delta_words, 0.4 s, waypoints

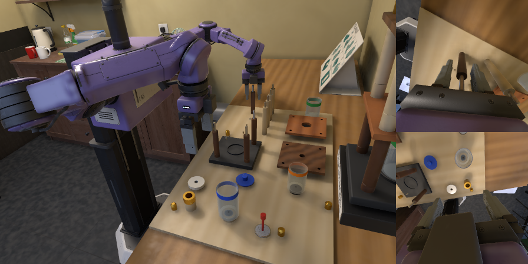R -33 363 558, 0 100 0, -39 0 -92, 94. L 196 527 1107, 0 100 0, 99 0 -14, 42. Base. Camera 627, -6 53 85, 99 10 0

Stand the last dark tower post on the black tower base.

R right 0 L down 5 tipaway 0
